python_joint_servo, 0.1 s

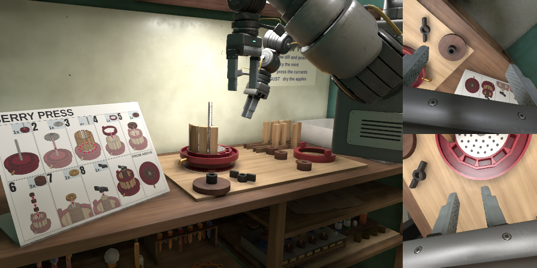R joints 115 42 -107 123 -61 5 -53, 497 -192 1007, 22 29 -93, 73 -68 -4, 32. L joints 133 24 -91 128 -76 40 -160, 363 134 1132, 0 0 -100, 0 100 0, 110. Torso joints 693. Base. Camera 14 876 1169, 53 -83 -20, -84 -54 2
right.servo_j([2.014, 0.736, -1.859, 2.151, -1.070, 0.095, -0.931])
right.gripper.move(0.032)
left.servo_j([2.318, 0.413, -1.592, 2.241, -1.324, 0.704, -2.799])
left.gripper.move(0.110)
torso.move(0.693)
base.move(0.000, 0.000, 0.000)

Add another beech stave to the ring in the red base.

right.servo_j([2.056, 0.860, -1.910, 2.210, -1.104, 0.137, -1.045])
left.servo_j([2.320, 0.412, -1.592, 2.239, -1.325, 0.707, -2.800])
